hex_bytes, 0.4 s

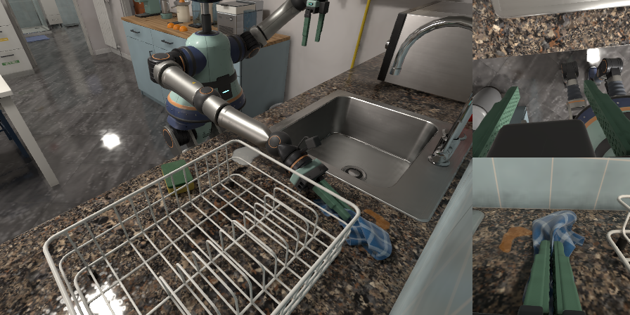R 239 450 387, 58 29 -76, -80 2 -60, 3. L 290 262 1094, -1 100 1, -72 0 -69, 80. Camera 1380, -1 61 80, 100 1 0

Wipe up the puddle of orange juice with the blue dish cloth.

7FE84D8037AE802819EDF800800800800800800000
